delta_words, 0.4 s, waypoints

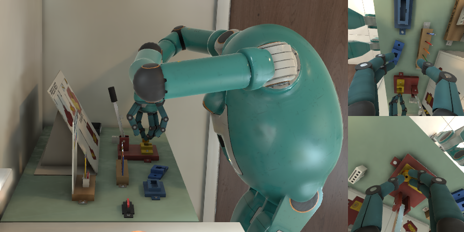R -76 507 1880, 1 100 1, 73 0 -68, 7, tips 0 -11 143, 12 13 145, -12 14 146. L -60 416 1595, 0 100 1, -99 0 -13, 47, tips 0 33 145, 12 -32 147, -12 -32 147. Base. Camera 566, 1 22 97, 100 -5 0

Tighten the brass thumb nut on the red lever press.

R left 2 down 3 near 1 cw 55 close 1t500499500i500499499m500496499 L left 1 away 1 tipaway 0 open 1t500499500i500500500m500500500 B500500500
